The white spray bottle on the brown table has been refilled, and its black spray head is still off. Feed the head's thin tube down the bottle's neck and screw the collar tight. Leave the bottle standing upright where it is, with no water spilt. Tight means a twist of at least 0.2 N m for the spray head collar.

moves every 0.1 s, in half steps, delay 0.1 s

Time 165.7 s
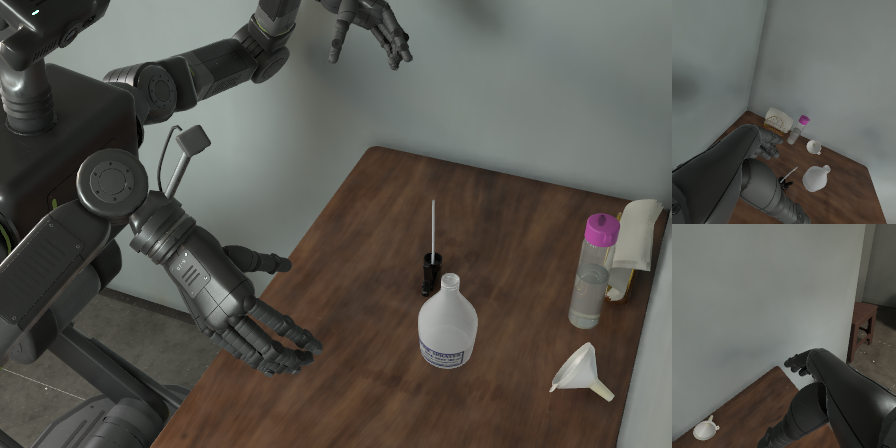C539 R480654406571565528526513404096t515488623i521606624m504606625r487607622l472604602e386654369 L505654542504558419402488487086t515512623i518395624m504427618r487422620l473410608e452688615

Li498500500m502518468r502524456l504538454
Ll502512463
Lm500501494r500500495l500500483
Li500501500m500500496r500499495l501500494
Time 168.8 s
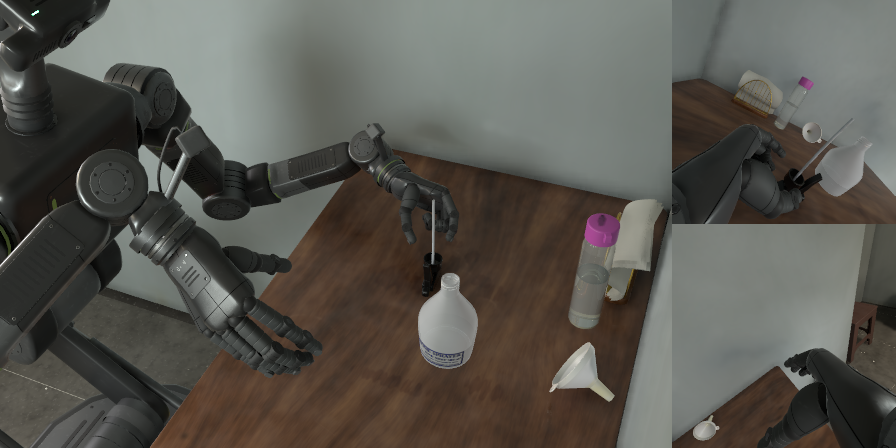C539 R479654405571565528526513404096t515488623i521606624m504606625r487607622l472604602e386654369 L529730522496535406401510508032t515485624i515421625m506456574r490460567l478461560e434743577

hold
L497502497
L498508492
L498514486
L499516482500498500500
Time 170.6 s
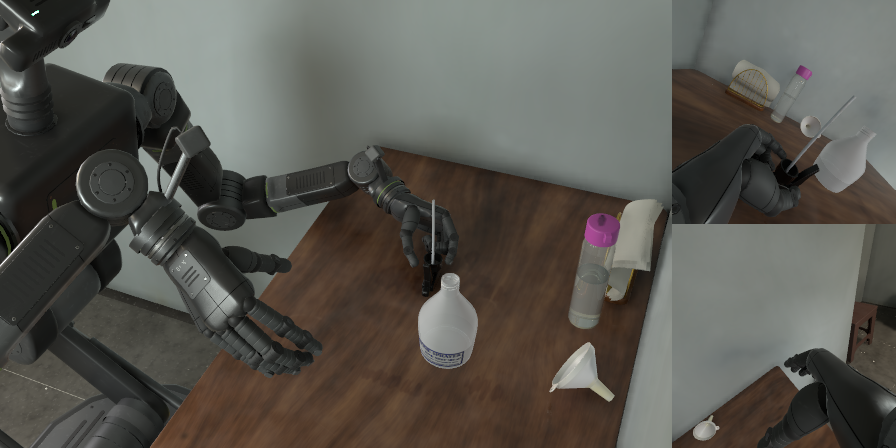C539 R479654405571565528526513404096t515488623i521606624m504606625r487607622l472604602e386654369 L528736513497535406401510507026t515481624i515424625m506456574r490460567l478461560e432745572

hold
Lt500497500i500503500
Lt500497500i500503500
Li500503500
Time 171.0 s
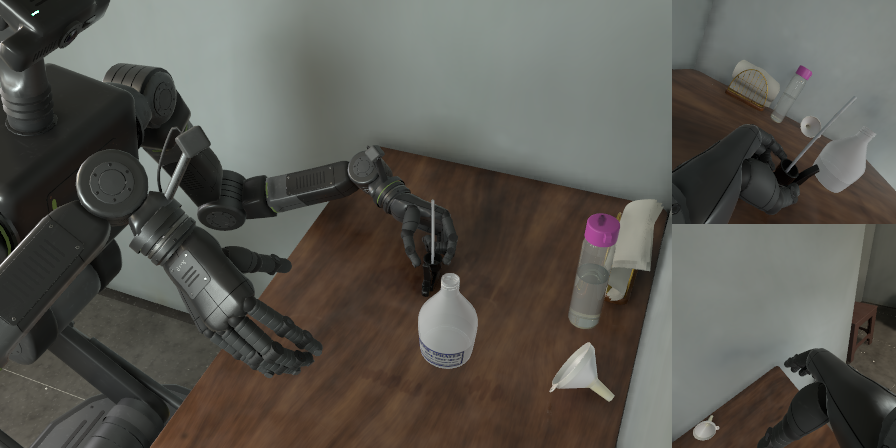C539 R479654405571565528526513404096t515488623i521606624m504606625r487607622l472604602e386654369 L528736513497535406401510507021t515477624i516428625m506456574r490460567l478461560e432745572

Lt499497500
Lt499497500i499503500
hold
Lt500498500i500502500r500500499
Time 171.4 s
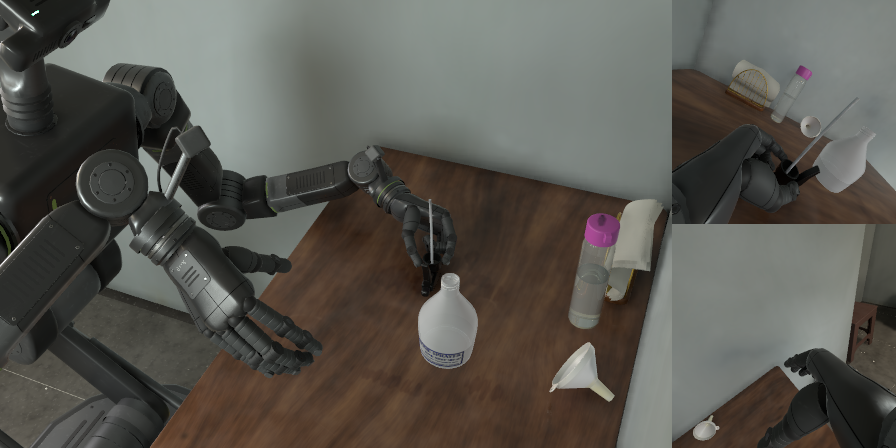C539 R479654405571565528526513404096t515488623i521606624m504606625r487607622l472604602e386654369 L528736513497535406401510507017t515475624i515429625m506456574r490460567l478461560e432745572

Lt501493498i501508498m500500498r500500497l501499498
Lt501487497i502514497m500500497l501500497
Lt501486496i502514496m500500497r500500497l501500497
Lt501486497i502515497m500500497r500500497l501500497
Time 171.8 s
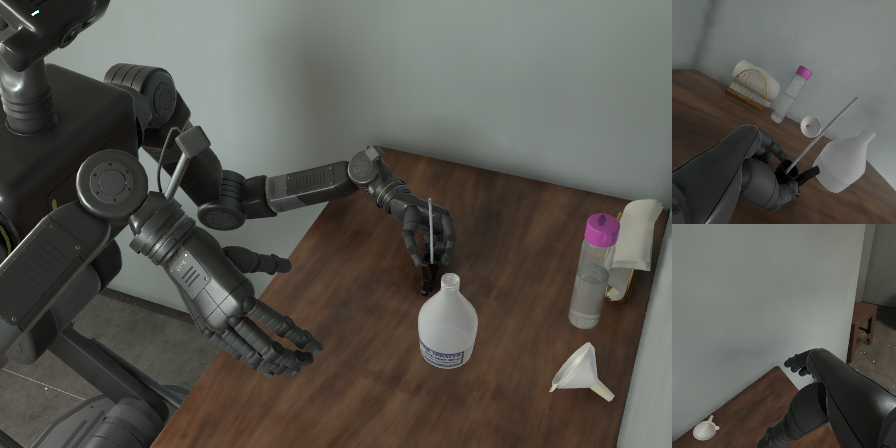C539 R479654405571565528526513404096t515488623i521606624m504606625r487607622l472604602e386654369 L528736513497535406401510507015t515474624i516431625m506456572r490460564l479461558e432745572

Lm500500497r500500497
Lm500500497r500500497l500500498
Lm500500497r500500497l500500498
R499498502 L500496500
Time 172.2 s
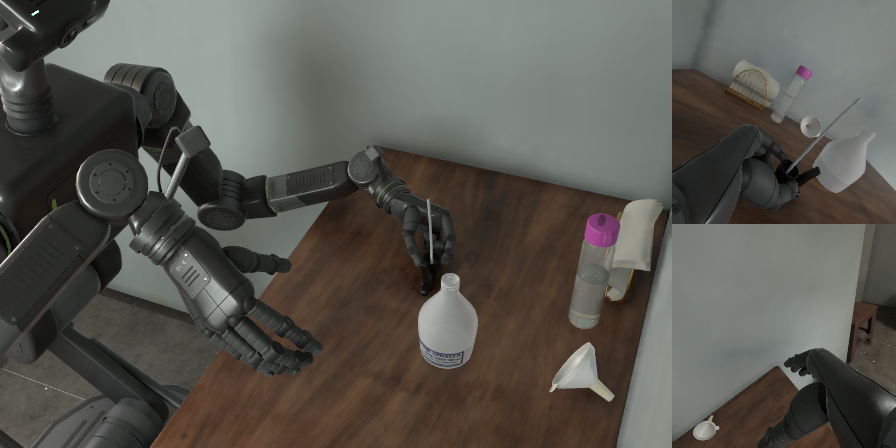C539 R479654405571565528526513404096t515488623i521606624m504606625r487607622l472604602e386654369 L528736514497535406401510507015t515473624i516431625m506456568r490460561l479461555e432745572

R501502504500498500500 L500490500t501485496m500500497r500499497l500499498
R504506505501496498500 L498482501499500498500
R507512510501492498500 L496468499500498494500m500500497l500499498
R513518515501490496500 L496456499502494485500
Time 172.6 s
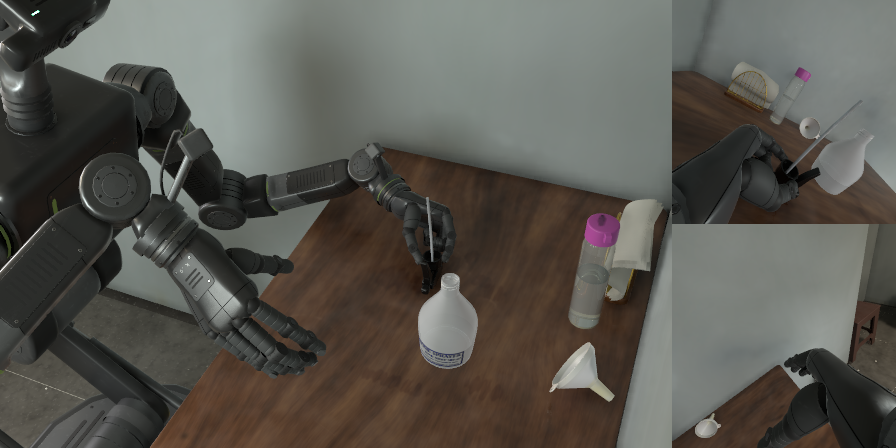C539 R480655406571564530528513405096t515488623i521606624m504606625r487607622l472604602e386654369 L529734513497535406401510507015t514473624i516431625m506456565r490459558l479460553e433745572

R518528520501486496500 L495444497505490474500t502486496i501514496m500499498r500499499l500499499
R526536524502482493500 L494440495505484461500e481512479
R531542528504478493500 L491440492508480450500e469518467
R534546531503478491500 L491442492510476441500r499499499
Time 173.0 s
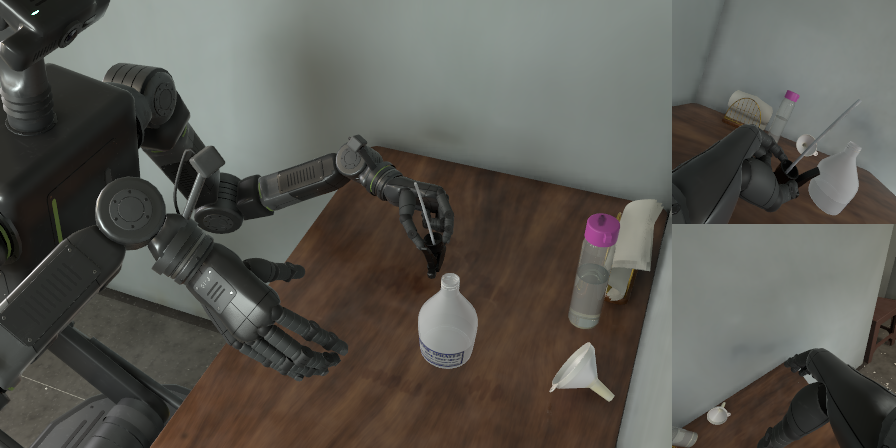C539 R485662411569561538539513409096t515488623i521606624m504606625r487607622l472604602e387658369 L529723513513537408405531499015t515473624i515431625m506455563r490458557l478459551e431746571

R535548533503476491500 L491442490510476436500
R536550535503474491500 L491444490510476435500
R537548535503476491500 L490444488512476436500
R537550535503476491500 L492444486515476437500
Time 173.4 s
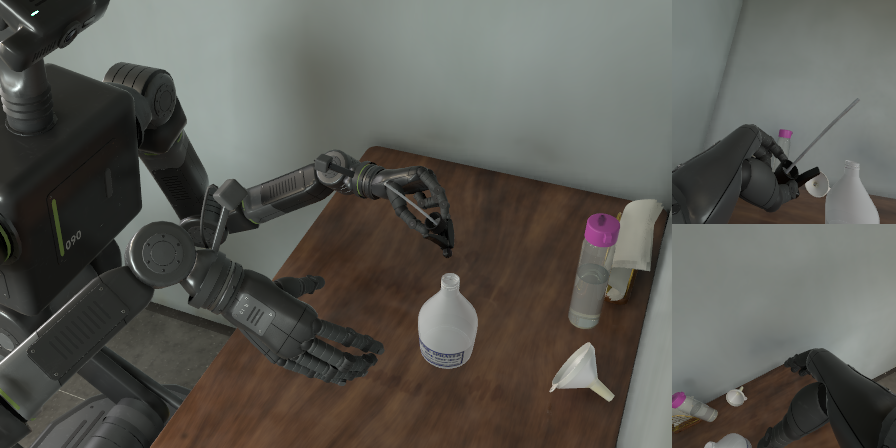C539 R493672418565556551555513417096t515488623i521606624m504606625r487607622l472604602e388666368 L528712511544531416429570489015t515473624i515431625m506455563r490458556l478459551e424750565

R537550535503476491500 L493442483519476438500e499502490
R537552535503476491500 L492442481523476439500e507502481
R537550535503476491500 L493438477530476441500e515500481
R537550535503476491500 L495438476533474442500e523500481
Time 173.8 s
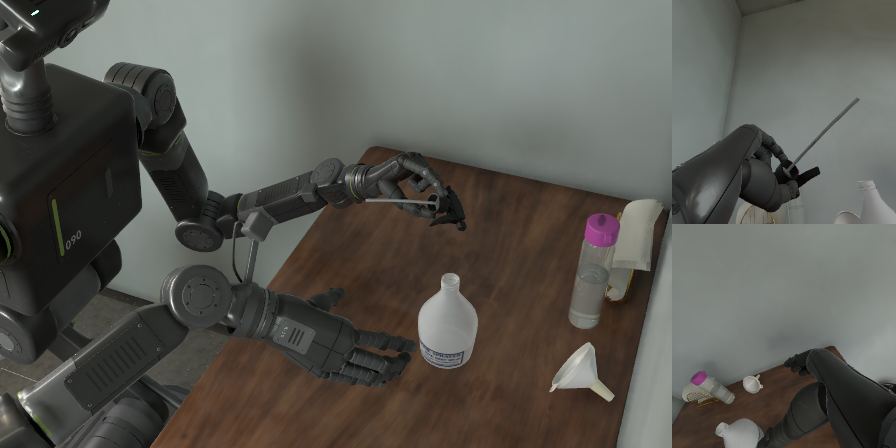C539 R501683426558551563569510428096t515488623i521606624m504606625r487607622l472604602e392674370 L528700508568518429467594493015t515473624i515431625m506455563r490458556l478459551e423750562

R537548535504478493500 L494438475535474444500e526500474
R540552536504478493500 L494440475535474444500e528500467
R539548534503478491500 L494438475537476443500e531494472
R537552535502478491500 L496442472538476445500e537492483
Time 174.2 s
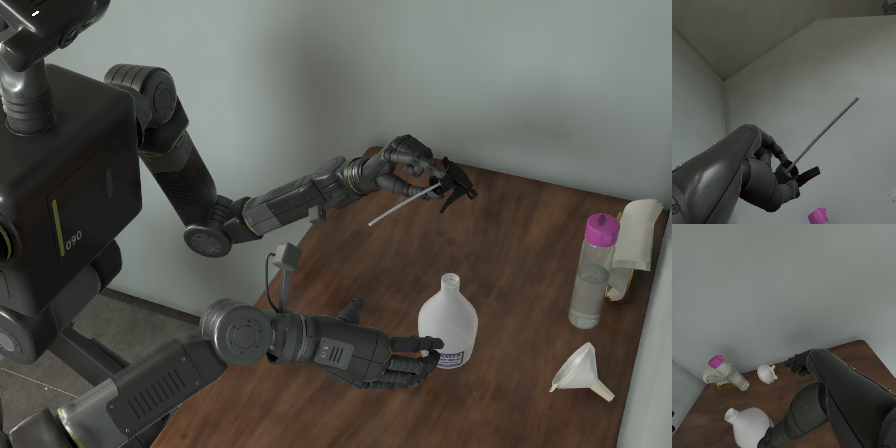C539 R509693433549546574580508441096t515488623i521606624m504606625r487607622l472604602e397680372 L528687503584504445505599514015t515473624i515431625m506455563r490458556l478459551e428750558

R537548535502478491500 L495446470543474448500e541488492
R537550535502478493500 L497456470545476453500e542488502
R536548535504480493500 L496460466548476457500e549480523
R531546535503484495500 L497466461551476460500e559468549
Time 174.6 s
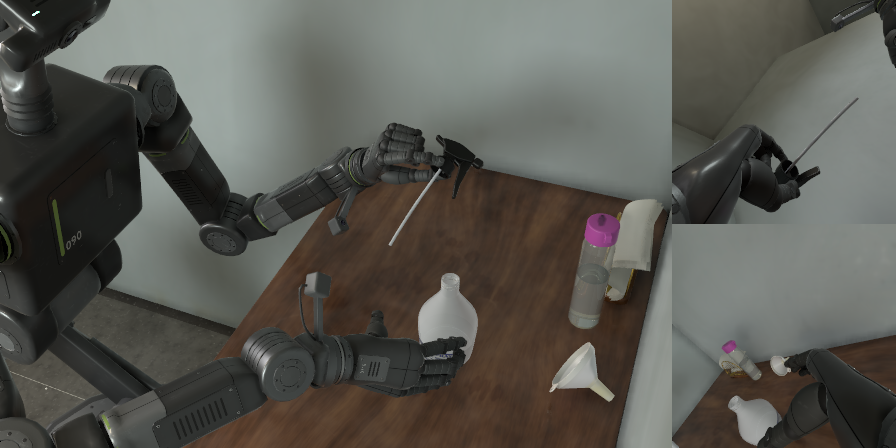C539 R517704441539543582589504455096t515488623i521606624m504606625r487607622l472604602e404684377 L528677497590487459533583546015t515473624i515431625m506455563r490458556l478459551e436748556

R526546532503486495500 L496466457553476461500e565458558
R522544531501488496500 L494468458553476461500e557466523
R517542528501492496500 L493472456554476463500
R512540526501494496500 L496476453553476468500
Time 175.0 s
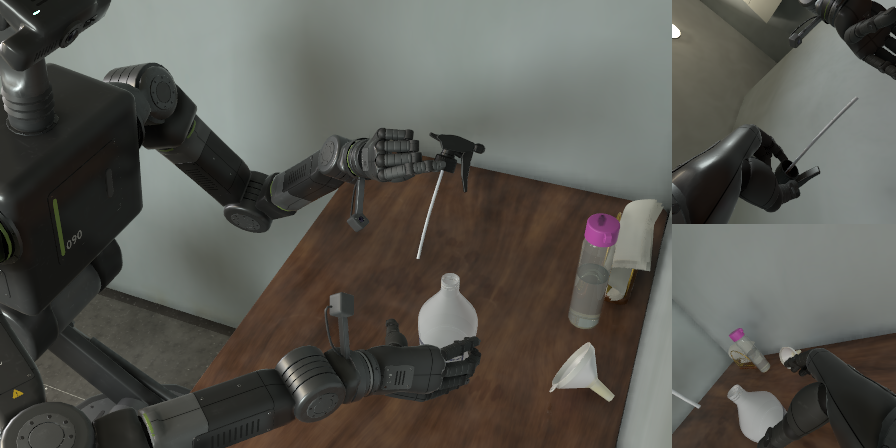C539 R522713448532540586593502464096t515488623i521606624m504606625r487607622l472604602e412686382 L527670489591475468540548578015t515473624i515431625m506455563r490458556l478459551e448741564

R508536521501494498500 L497480449552476470500
R506532521 L496488445551478474500
R505526517 L497496447544480481500e523488443
R503520516499498498500 L496500451537484485500e518490447
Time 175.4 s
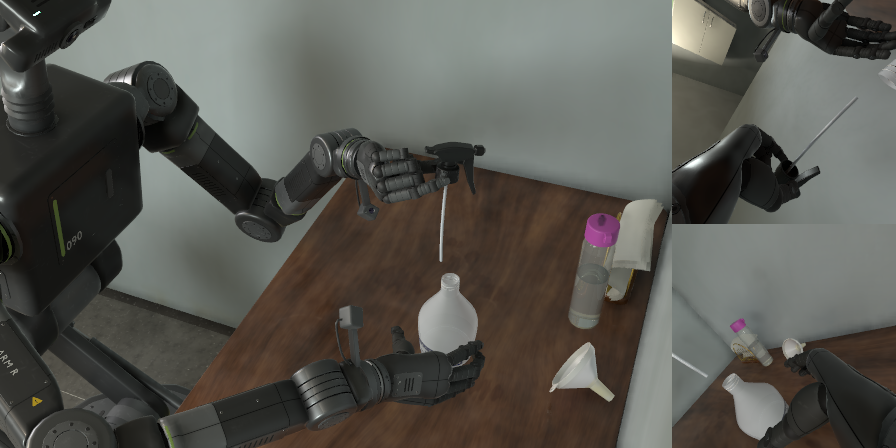C539 R524721452530539587595501468096t515488623i521606624m504606625r487607622l472604602e415694387 L527667478590467473532509594015t515473624i515431625m506455563r490458556l478459551e455739555

R501512510 L497502461526488490500
R500508506 L497500476517492493500
L497498488508496498500
L497498497504500499500
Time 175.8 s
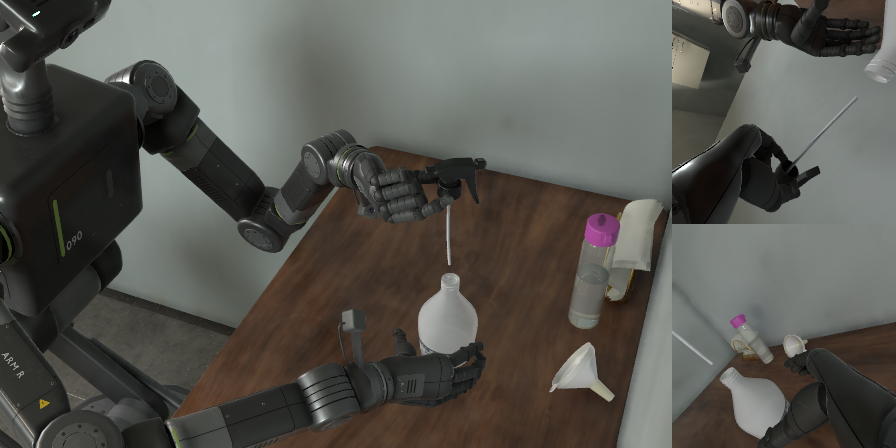C539 R525724454529539587595500468096t515488623i521606624m504606625r487607622l472604602e416697389 L527668471590465474524491597015t515473624i515431625m506455563r490458556l478459551e457737546

hold
hold
hold
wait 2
R494496502 Lt500486496r500499500
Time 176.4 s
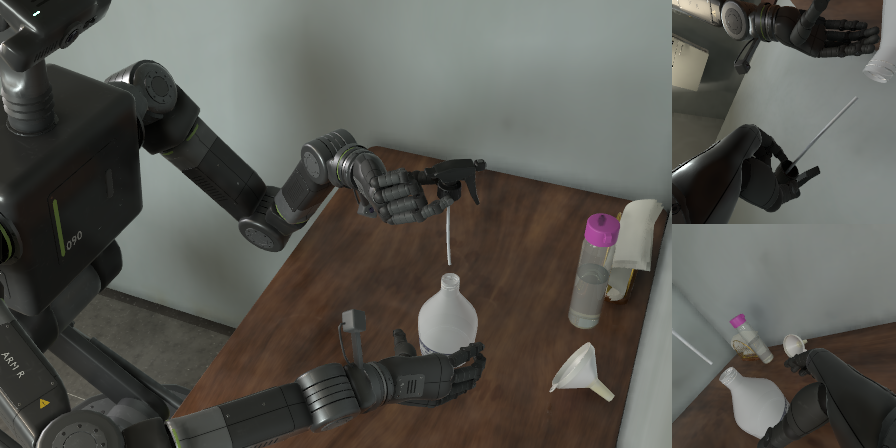C539 R525724454529539587595500468096t515488623i521606624m504606625r487607622l472604602e416697390 L527668471590466474524490596015t515473624i515431625m506455563r490458556l478459551e458737546

hold
hold
R499496502
hold
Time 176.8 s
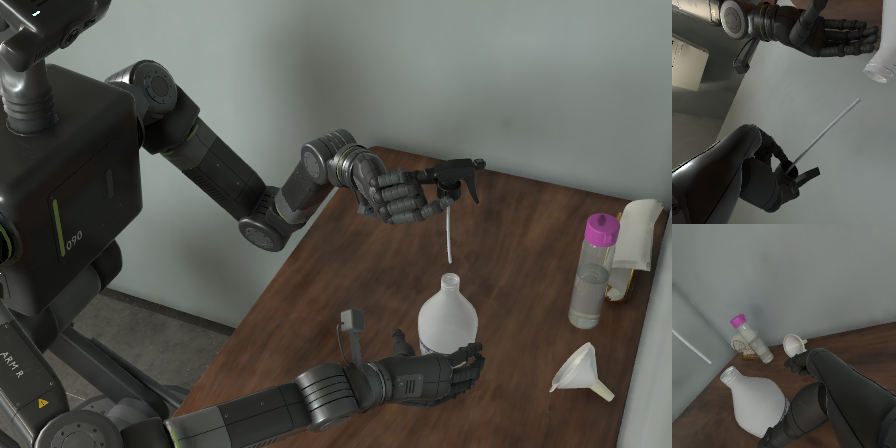C539 R524724454529539587595500468096t515488623i521606624m504606625r487607622l472604602e415697389 L527668471590466474524490596015t514473624i515431625m506455563r490457556l478459551e458737546

hold
R499498504 L501502502498500501500
R500498506 L502506501494502502500
R502502512 L502516501492502502500
R503504518 L502524501492504502500
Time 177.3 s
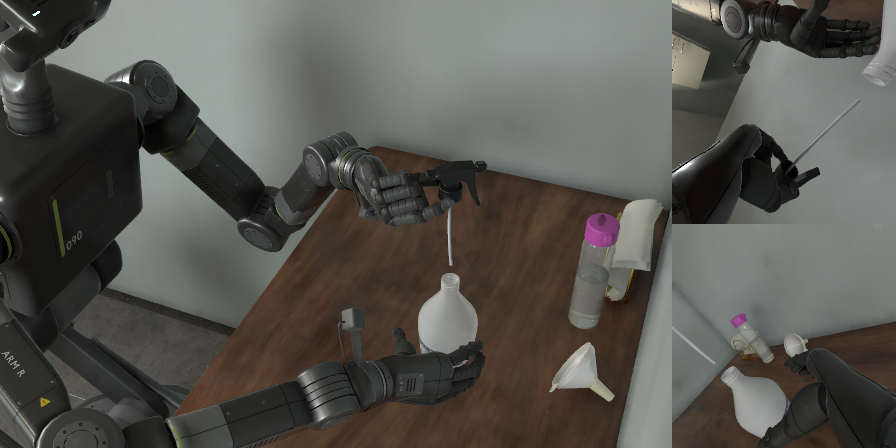C539 R525724455529539587595500468096t515488623i521606624m504606625r487607622l472604602e416697390 L528669471590466474525492597015t514473624i515431625m506455563r490457556l478459551e457737546

R505508524 L500530500
R506508527e519494515 L501534502
R507510529e520492519 L501544502498500501500
R509510529e520494519 L501552502
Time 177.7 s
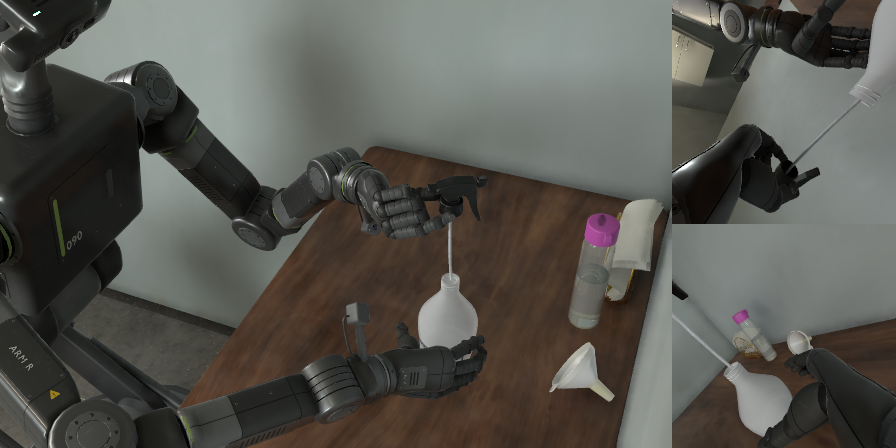C539 R526726460529539587595500468096t515488623i521606624m504606625r487607622l472604602e419696392 L528676471590466473527495596015t514473624i515431625m506455563r490457556l478459551e454740550

R509510529e521496521 L501564502
R508512527 L502576501
R507510529e515506523 L505574503
R506510527e511520524 L502572501
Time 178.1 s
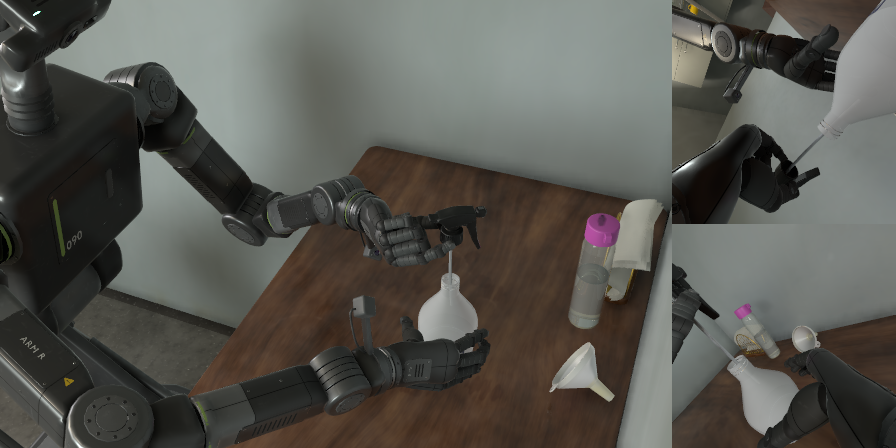C539 R529729465529539587595500468096t515488623i521606624m504606625r487607622l472604602e423695396 L529690472590466474526496596015t514473624i515431625m506455563r490457556l478459551e448742556

R505508524 L501566502
R506506519 L498560501
R502504514 L498540501
R500502508 L498524501t502486497i502514496
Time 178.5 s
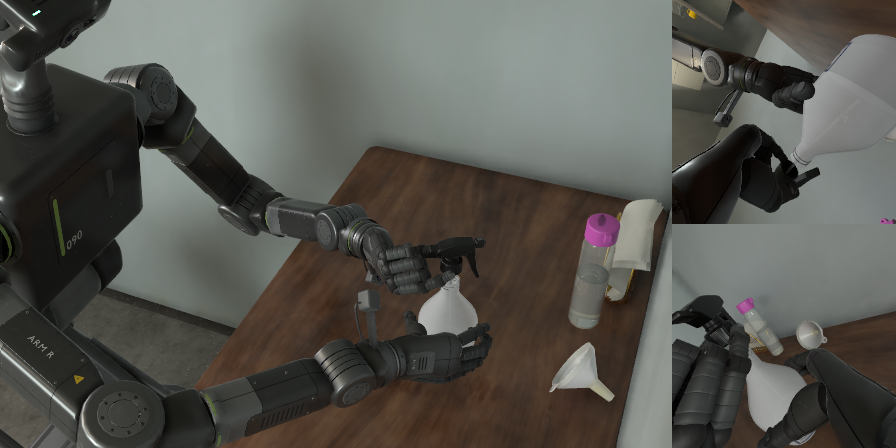C539 R530731470529539587595500468096t515488623i521606624m504606625r487607622l472604602e425698400 L530704472590466474526496596015t514473624i515431625m506455563r490457556l478459551e446742564

L498510499
hold
R496496501
hold
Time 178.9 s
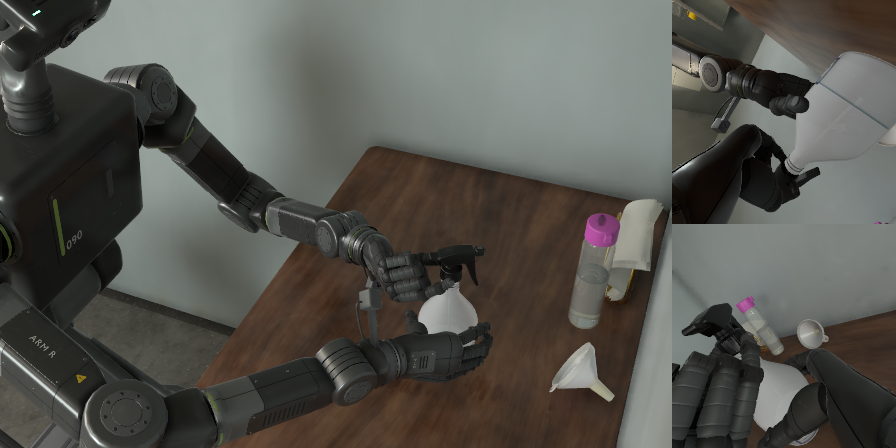C539 R530731471529539587595500468096t515488623i521606624m504606625r487607622l472604602e425699401 L530706472590466474527496596016t514474624i515432625m506455563r490457556l478459551e446742566

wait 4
L498496499
hold
hold
L498498499
hold
hold
hold
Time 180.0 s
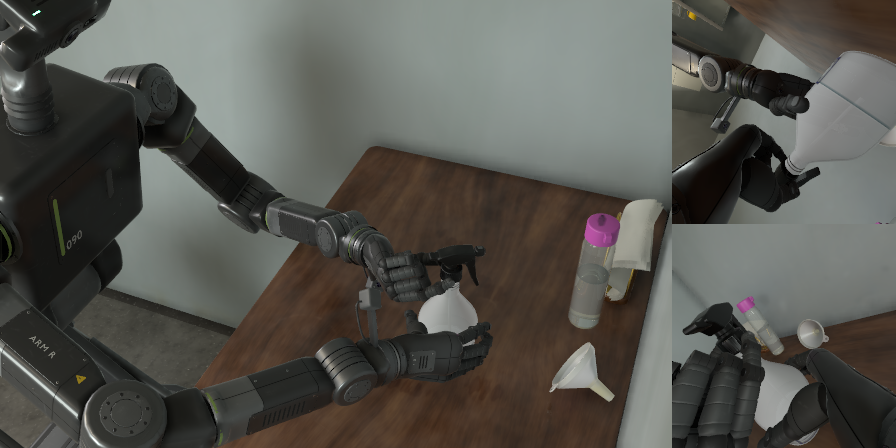C539 R530731471529539587595500468096t515488623i521606624m504606625r487607622l472604602e425699401 L530706472590466474527496596016t514474624i515432625m506455563r490457556l478459551e446742565

L498500499
L498502499
L498506501
L498508501
L498508501
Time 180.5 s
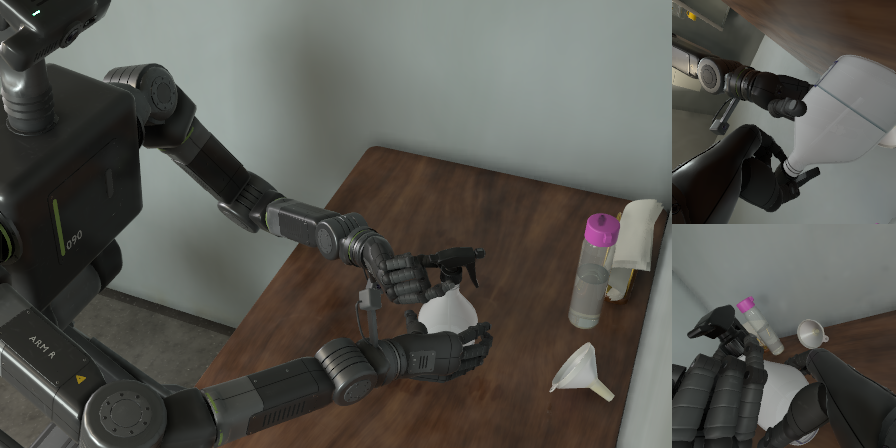C539 R530731471529539587595500468096t515488623i521606624m504606625r487607622l472604602e425699401 L530707472590466474526496596016t514474624i515432625m506455563r490457556l478459551e446742566

L498506499
L498508499
L498508501
L498508501t503485496
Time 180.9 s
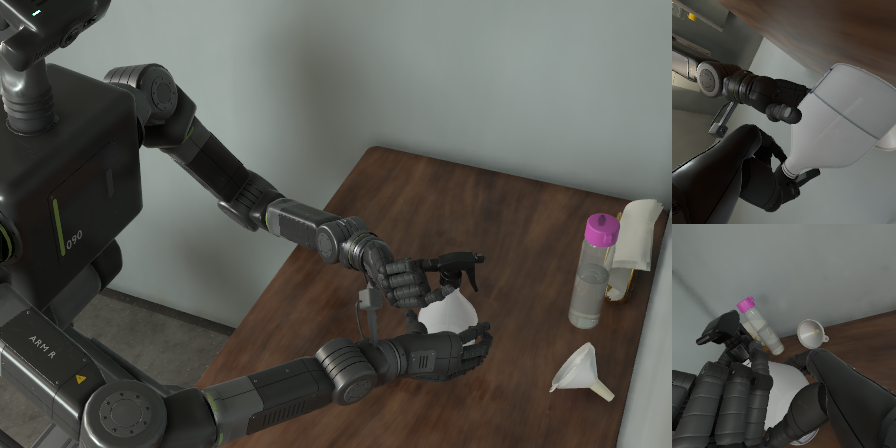C539 R530731471529539587595500468096t515488623i521606624m504606625r487607622l472604602e425699401 L530709472590466474527496596016t514474624i515432625m506455563r490457556l478459551e445742567

L498508499
L498506499
L498506499
L498498499
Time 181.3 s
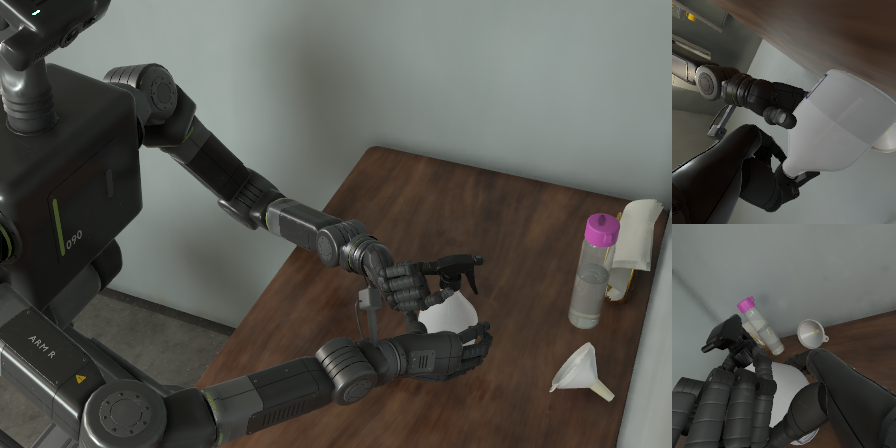C539 R530731471529539587595500468096t515488623i521606624m504606625r487607622l472604602e425699401 L530711472590466474526496596016t514474624i515432625m506455563r490457556l478459551e446741568

L498496499
hold
hold
hold
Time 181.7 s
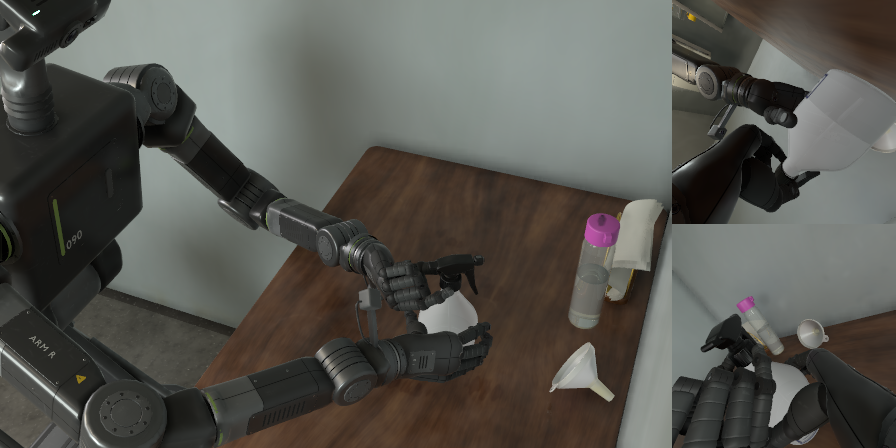C539 R530731471529539587595500468096t515488623i521606624m504606625r487607622l472604602e425699401 L530711472590466474527496596016t514474624i515432625m506455563r490457556l478459551e446741568

hold
Rt500502501i500498501m500498500r500498500l500499501 Lt502488497i502511497
Rt500507501i500493501m500492500r500492500l500495503 L496498499t501495499i501504499
Rt500511501i500489501m500488500r500488500l500492504 L494498500t500501500i500499500
Rt500513500i500487500m500488500r500488500l500492504 L492498500t500501500i500499500
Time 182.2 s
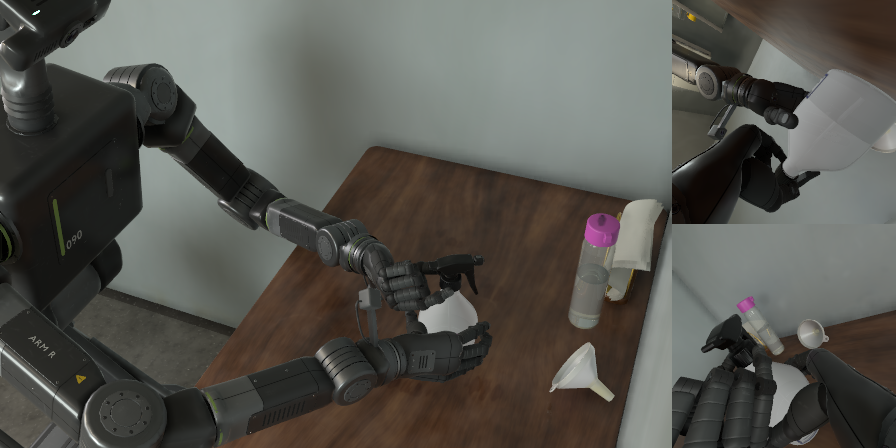C539 R530731471529539587595500468096t515491624i521603625m504604625r488604622l472603603e425699401 L529711472590466474527496596016t514474624i515432625m506455563r490457556l478459551e445741567

Rt500512500i500501500m500488500r500488500l501492504 L488496502t500502500i500499500
Rt500507501i500498500m500499500r500496500l501496502 L481494506t500502500i500498500
Rt500518502i500491502m500497500 L467492510t500506500i500495500m500500501r500500501l500500501
Rt500531500i499481501m500493500r500497500 L454490514t501508500i500493500m500501505r500502503
